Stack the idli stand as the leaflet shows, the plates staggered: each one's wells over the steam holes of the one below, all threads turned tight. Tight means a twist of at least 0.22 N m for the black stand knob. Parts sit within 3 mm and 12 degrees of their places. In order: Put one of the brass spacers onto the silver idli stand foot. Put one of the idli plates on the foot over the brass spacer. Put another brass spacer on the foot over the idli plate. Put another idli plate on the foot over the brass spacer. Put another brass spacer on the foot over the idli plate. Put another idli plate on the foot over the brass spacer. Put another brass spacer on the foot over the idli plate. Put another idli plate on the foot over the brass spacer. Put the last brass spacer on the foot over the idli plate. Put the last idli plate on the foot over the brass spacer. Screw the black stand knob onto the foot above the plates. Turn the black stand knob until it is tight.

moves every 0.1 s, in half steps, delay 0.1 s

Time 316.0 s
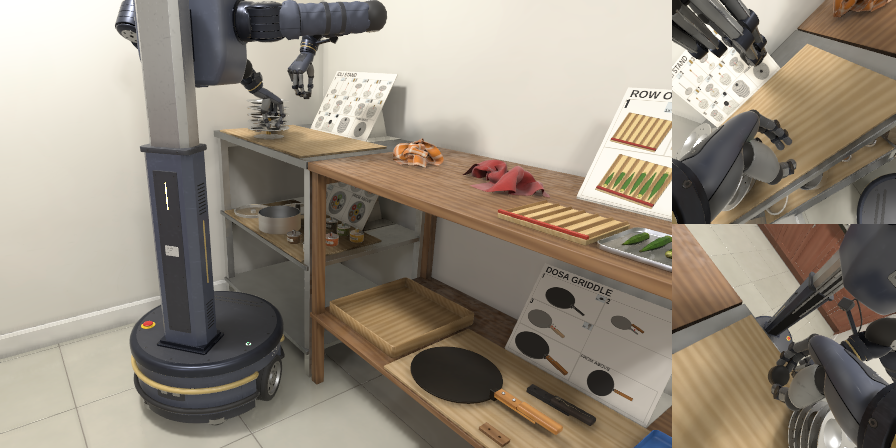C519 R474531701511598517448521417025t515527624i524569625m506567625r490542556l478542551e528470657 L445561695500600500414500449022t515472624i523435626m506435625r490460566l479461559e357523728

R410484583500448500500t502525491i498484495e418482625
R406496582500452500500t502522493i498486496m500490497e406488616
R404506581500458500500t503524492i498485496m500489496e401496601
R403512578502462501500t503525492r499501500
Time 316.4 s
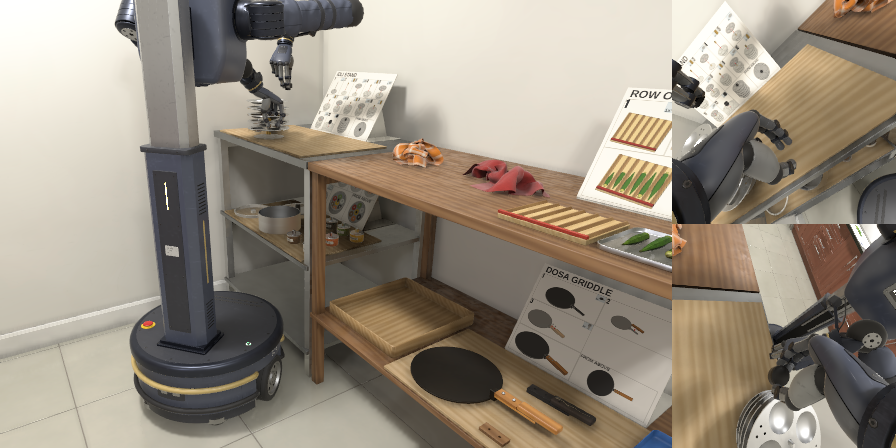C519 R454526720503598520486520403025t515527624i524569625m506567625r490543556l478542551e510467684 L446561695500600500414501449022t515472624i523435626m506435625r490460566l479461559e356522727

R409514574502464501500t503524492
R418514567502466501500t503523493m499489496
R438510551503474499500e420506540
R462506532503484499500t502522493i498486496m499490496e446500524
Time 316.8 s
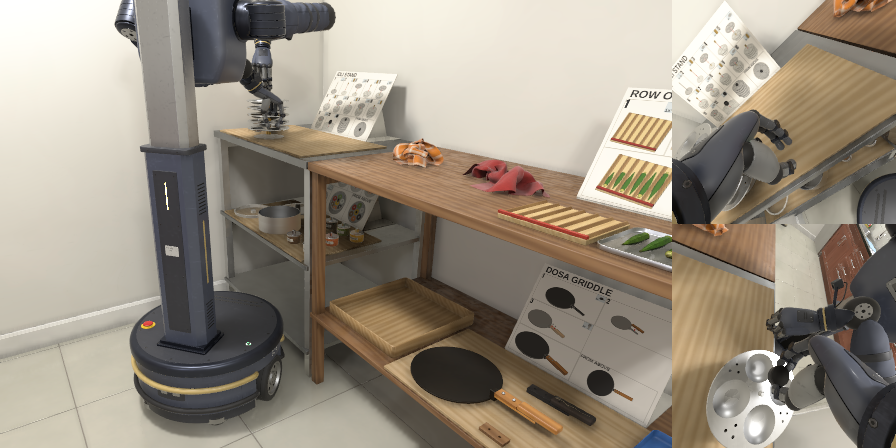C519 R434529736497598519514520403026t515527624i524569625m506567625r490543556l478542551e487469702 L445561695500600500414500449022t515472624i523435626m506435625r490460566l479461559e356522727

R483502517502492501500t502519494i499488496m500493497e475498510
Rt502516496i499490497m500494498
R502500501
Rt502518495i498489497m500493497
